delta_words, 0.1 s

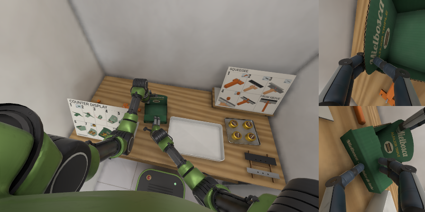R -33 869 412, -6 42 91, 31 -85 42, 32, tips 0 -26 144, 12 22 145, -12 24 145. L -76 798 584, 16 79 59, -1 60 -80, 0, tips 0 11 143, 12 -5 145, -12 -4 145. Base. Head 12 58. Camera 922, 0 85 53, 100 0 0

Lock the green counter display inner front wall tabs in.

R down 2 away 6 tipnear 9 ccw 3 tipleft 1 close 16t500511498i500494500m500493499 L down 2 near 2 tipaway 0t500486495i500520489m500518490 B500500500
